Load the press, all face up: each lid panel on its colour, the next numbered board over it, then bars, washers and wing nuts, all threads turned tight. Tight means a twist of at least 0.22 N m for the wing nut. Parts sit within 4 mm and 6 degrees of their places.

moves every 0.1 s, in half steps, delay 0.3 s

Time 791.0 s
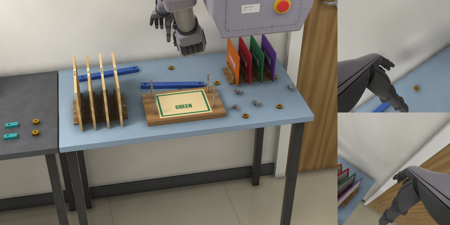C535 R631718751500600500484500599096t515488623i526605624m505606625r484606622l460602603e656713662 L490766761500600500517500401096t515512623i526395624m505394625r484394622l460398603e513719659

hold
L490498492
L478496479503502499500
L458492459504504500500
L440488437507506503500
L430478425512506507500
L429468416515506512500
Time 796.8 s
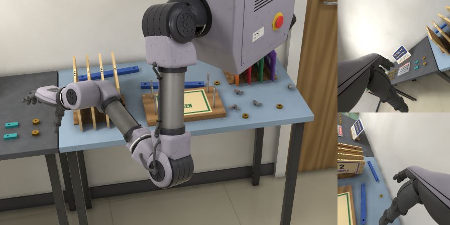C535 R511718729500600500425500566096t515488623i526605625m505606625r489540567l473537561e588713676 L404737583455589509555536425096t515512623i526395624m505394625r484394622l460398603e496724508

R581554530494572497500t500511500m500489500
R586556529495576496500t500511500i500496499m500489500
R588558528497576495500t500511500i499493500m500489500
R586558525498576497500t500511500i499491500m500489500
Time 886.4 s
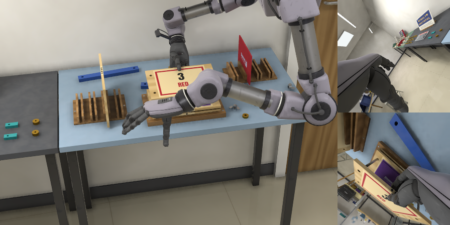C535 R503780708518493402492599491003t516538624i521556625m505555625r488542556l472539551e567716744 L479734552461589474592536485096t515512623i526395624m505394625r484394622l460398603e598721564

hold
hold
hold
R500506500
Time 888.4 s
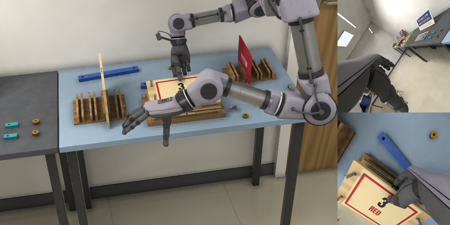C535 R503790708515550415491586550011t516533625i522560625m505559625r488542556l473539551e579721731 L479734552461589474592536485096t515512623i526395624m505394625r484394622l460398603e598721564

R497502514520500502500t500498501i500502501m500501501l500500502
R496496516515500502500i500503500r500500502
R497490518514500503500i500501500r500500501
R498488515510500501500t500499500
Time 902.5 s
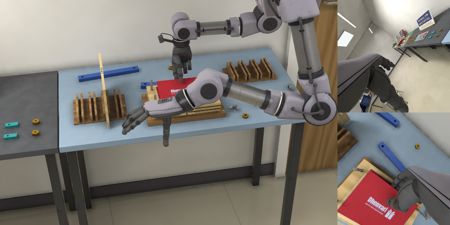C535 R503788704510577437487564576024t515527624i522567624m505565625r489540561l472539554e584726709 L479734552461589474592536485096t515512623i526395624m505394625r484394622l460398603e598721564

R498502508513500502500i501507500l500499502
R498502508t500496500
Ri500502500
R501502495
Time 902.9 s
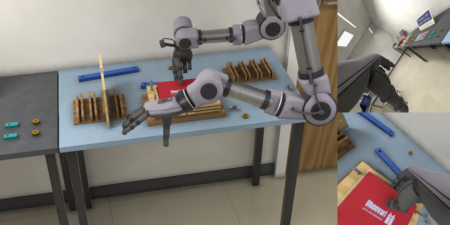C535 R503789705508587451485550585030t515524624i522569625m505569625r489540565l473538558e585726697 L479734552461589474592536485096t515512623i526395624m505394625r484394622l460398603e598721564

R503500489
R503500489
hold
R498494508
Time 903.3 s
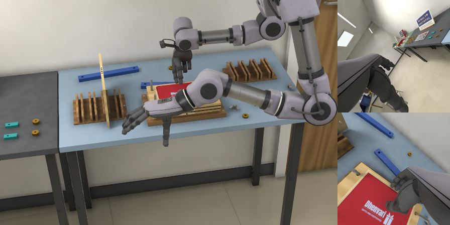C535 R503789706507588453485547587038t515520624i523573625m505573625r489540566l473538559e585726696 L479734552461589474592536485096t515512623i526395624m505394625r484394622l460398603e598721564

R496490516
R497488518
R498490515
R499496510
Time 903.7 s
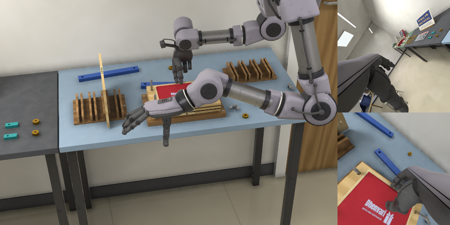C535 R503788706507588453485547587038t515520624i523574625m505573625r489540566l473538559e585726695 L479734552461589474592536485096t515512623i526395624m505394625r484394622l460398603e598721564

hold
hold
hold
R494490501500498500500
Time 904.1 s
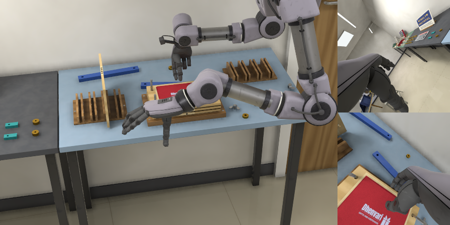C535 R503787709507588453485547587038t515520624i523574625m505573625r489540566l473538559e585726699 L479734552461589475592536485096t515512623i526395624m505394625r484394622l460398603e598721564

R483480503501492502500t500502500i500499500m500498500
R454472502501476509500t500506500i500496500m500495500
R428466496500460516500m500495500
R404468487502446522500t500505500i500496500m500495500
R390472479502434527500t500504500i500496500m500495500
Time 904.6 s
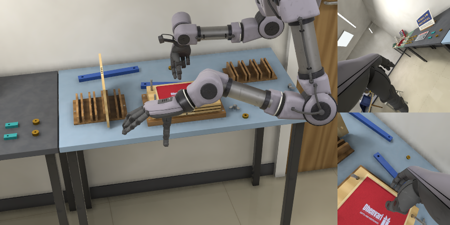C535 R501785709508588454482547586038t515521624i523573625m505573625r489540566l473538559e584726699 L479734552461589474592536485096t515512623i526395624m505394625r484394622l460398603e598721564

R388470476506432529500i500496500
R388464476508432530500i500499500m500499500
R395456476510436529500t501508498i500497499m500496498r500500499l500500499
R400446476514438527500t500501500i500498500m500500499r500500501l500500501
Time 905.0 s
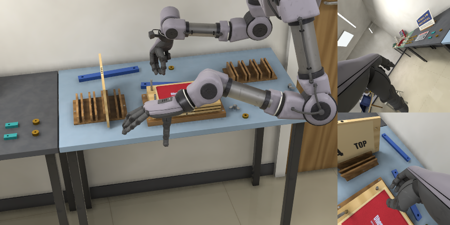C535 R482778706512590458444541572026t515527624i522569625m505567625r489540566l473538559e572728700 L479734552461589474592536485096t515512623i526395624m505394625r484394622l460398603e598721564

R402440472516440523500t500503499m500498499r500500499l500500499
R405438466519442521500t500505499i500497500m500498500r500500498l500500498
R405446461526444520500t500497500i500500501m500501501r500500501l500501500
R413464459526448517500t500496501i500501500r500500501l500500501
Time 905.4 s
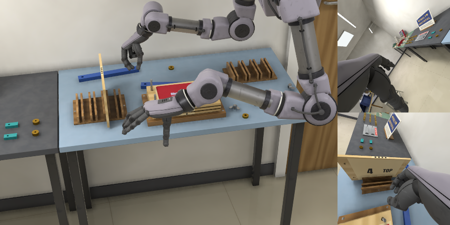C535 R458768702510596472409520536017t516532624i522565625m505563624r489540566l473538559e556727699 L479734552461589474592536485096t515512623i526395624m505394625r484394622l460398603e598721564

R430480465522458513500
R451492476516472511500
R478500487507486508500
R495502496
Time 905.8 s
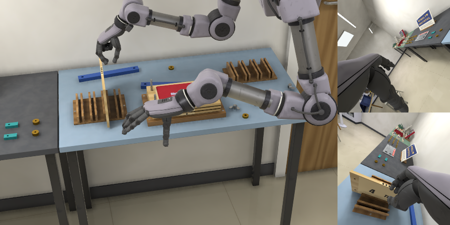C535 R437757694504600492400504497018t515531624i522564626m505564625r489540566l473538559e538723693 L479734552461588474592536485096t515512623i526395624m505394625r484394622l460398603e598721564

R501502502500500500500
hold
R500502500
R500510500
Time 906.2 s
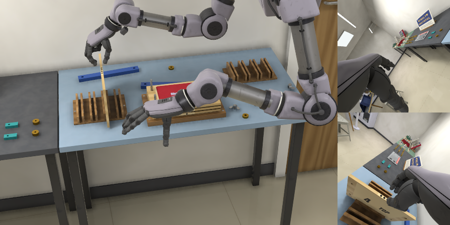C535 R430756691499600500401499483021t515529624i522565625m505564625r489540566l473538559e533721690 L479734552461589474592536485096t515512623i526395624m505394625r484394622l460398603e598721564

R503520501
R503534501
R503544501
R501544502499502498500
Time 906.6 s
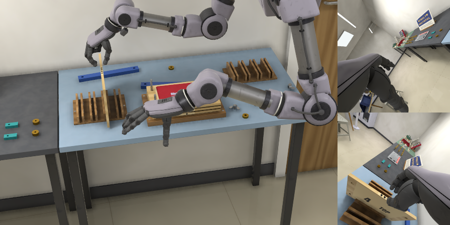C535 R430758691499600500401499483021t515529624i522565625m505564625r489540566l473538559e533721691 L479734552461589474592536485096t515512623i526395624m505394625r484394622l460398603e598721564

R501540502t500502500i500499500m500498500
R500528500t500505500i500496500m500495500
R500520500
R500510500t500505500i500496500m500495500
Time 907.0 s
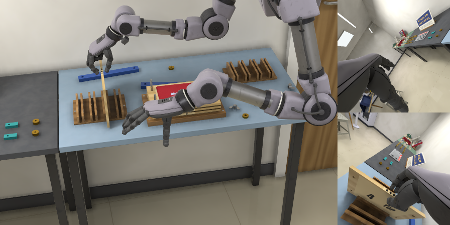C535 R431766692500600499401500484021t515529624i522565625m505564625r489540566l473538559e534721691 L479734552461589474592536485096t515512623i526395624m505394625r484394622l460398603e598721564

Rt500504500i500496500m500495500
Rt500504500i500496500m500495500
Rt500504500i500496500m500497500
Rt500499500i500496500m500500499
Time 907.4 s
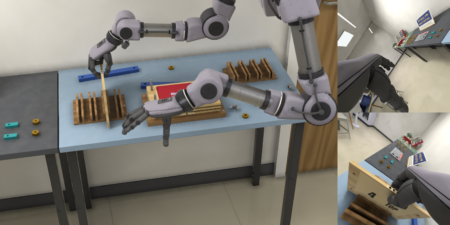C535 R431771692500600499401500484011t515534624i522561625m505559625r489540566l473538559e534721692 L479734552461589474592536485096t515512623i526395624m505394625r484394622l460398603e598721564

Ri500495500
R500502500t500508497i500498499m500495498
R500500500t502523492i499493497m500490496r500500498l500500498
R500494500t504533485i499488494m500485493r500500497
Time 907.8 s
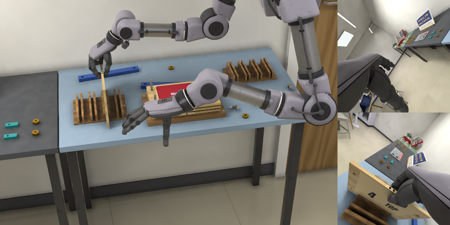C535 R431771692500600499401500484007t515535625i521557626m505557625r489540566l473538559e534721692 L479734552461589474592536485096t515512623i526395624m505394625r484394622l460398603e598721564

R500486500t505534483i499485493m500483491l500500497
R499470498t505532484i499484493r500500497
R497456499r500500497l500500498
R498456501l500500498
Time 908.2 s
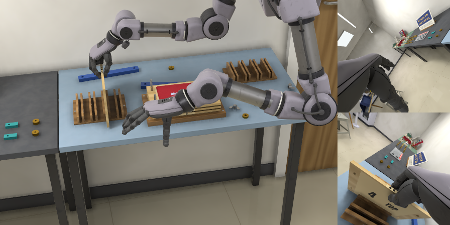C535 R431770692501600499401500484003t515538624i521556625m505556625r489540564l473538558e534721692 L479734552461589474592536485096t515512623i526395624m505394625r484394622l460398603e598721564

R498466501r500500497l500500498
R500482500502500499500
Rr500501497l500501498
hold
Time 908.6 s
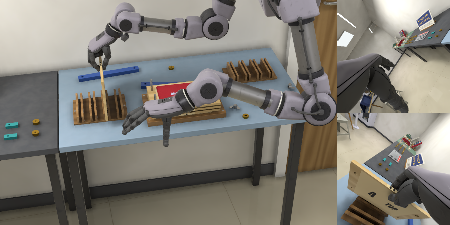C535 R431762692500600499401500484003t515538624i521556625m505556625r489540561l473538555e534721691 L479734552461589474592536485096t515512623i526395624m505394625r484394622l460398603e598721564

hold
R514480503499500505500r500501499l500501498
R533462508499502510500
R561452520498506515500
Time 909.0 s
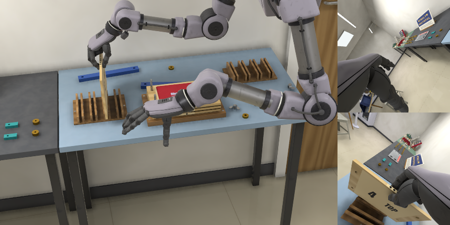C535 R431761692501600500401501484003t515538624i521556625m505556625r488541557l473538553e534721691 L479734552461589474592536485096t515512623i526395624m505394625r484394622l460398603e598721564

R582448532497512518500r500501499l500501499
R595460550499518517500
R602472565498524513500
R594478576499530498500
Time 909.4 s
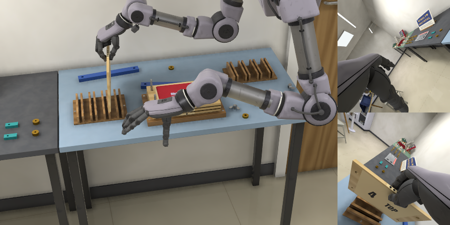C535 R440753694491600499401491487003t515538624i521556625m505556625r488542557l472539551e543724691 L479734552461589475592536485096t515512623i526395624m505394625r484394622l460398603e598721564

R579476581500536484500
R560472581496544470500
R551472577491550461500t505531485m500482490
R538474568484550458500
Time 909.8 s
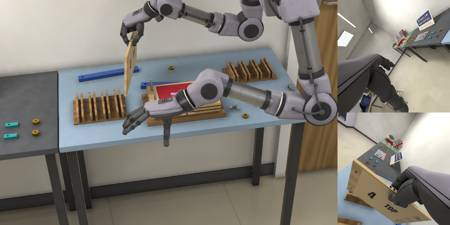C535 R459747707485599500401485504003t515538624i521556625m505556625r488543556l472540551e566728699 L479734552461589475592536485096t515512623i526395624m505394625r484394622l460398603e598721564

R531484556476548456500
R526498547472546456500
R524510540470544457500
R526522529467542457500
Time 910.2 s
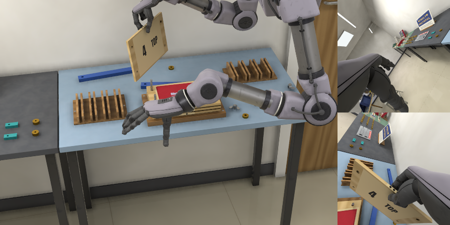C535 R472742723510599494408511537003t515538624i521556625m505555625r488543556l472540551e563726717 L479734552461589475592536485096t515512623i526395624m505394625r484394622l460398603e598721564

R525532515464540459500
R528542500459538459500
R531550489456538461500
R532554476452536463500
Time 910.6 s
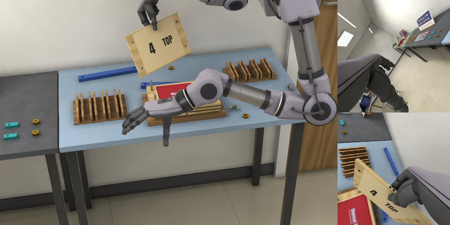C535 R479744730535585460438553558003t516538624i521556625m505554625r488543556l472540551e557717740 L479734552461589475592536485096t515512623i526395624m505394625r484394622l460398603e598721564

R534558468452532466500
R540564458447532469500
R544566453444530473500
R550572451443530478500
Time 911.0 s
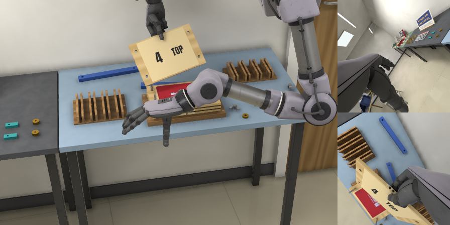C535 R487754724540554426473584547003t516537624i521556625m505554625r488543556l472540551e558710751 L479734552461589475592536485096t515512623i526395624m505394625r484394622l460398603e598721564

R553572452446530483500t502532484m500485491
R545558462459526490500
R534542475472518496500
R516520488487510498500
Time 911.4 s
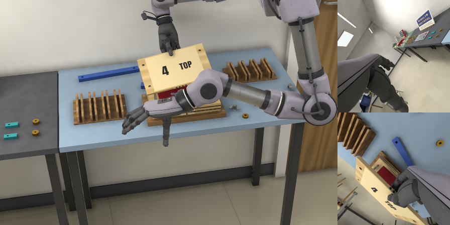C535 R497768713527512404497599511003t516537624i521556625m505554625r488543556l472540551e563711751 L479734552461589474592536485096t515512623i526395624m505394625r484394622l460398603e598721564

hold
hold
hold
R503508501496498509500
